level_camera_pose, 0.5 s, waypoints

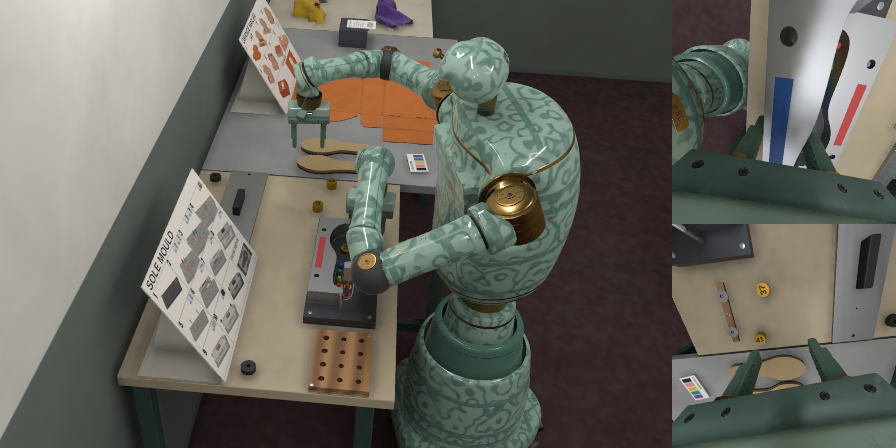R -37 1093 1783, 0 100 0, -100 0 -4, 65. L 120 1138 1437, 0 100 0, -99 -1 15, 48. Base. Camera 1262, 2 61 79, 100 -4 0
R491773696500600500400500496065 L530785609500600500401499515048 B500500500

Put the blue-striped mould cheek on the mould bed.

L533792608500600499402500519038
